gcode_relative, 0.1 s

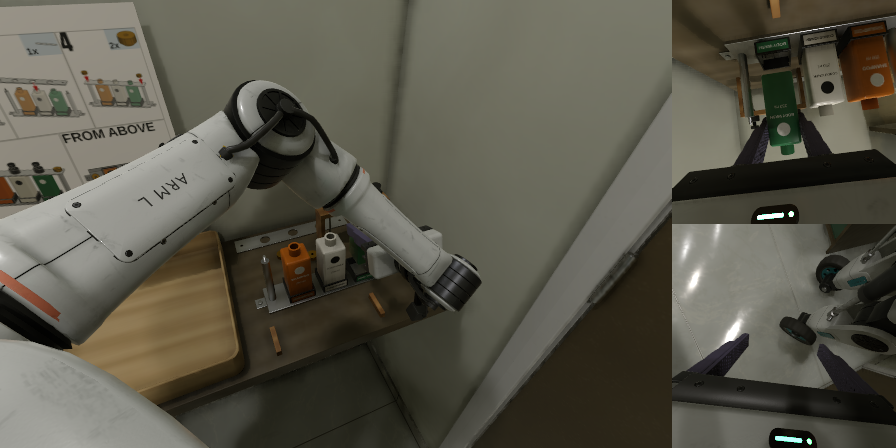R -136 -317 484, 2 35 -94, 89 42 18, 128. L 598 261 941, 54 76 -36, -82 58 1, 49. Base. Head 32 40. Camera 142 45 1370, 65 41 -64, 53 -85 0

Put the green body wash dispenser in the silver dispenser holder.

T2 G91 G1 X0.0 Y0.0 Z0.0 A0.0 B0.0 C0.0 S39.5
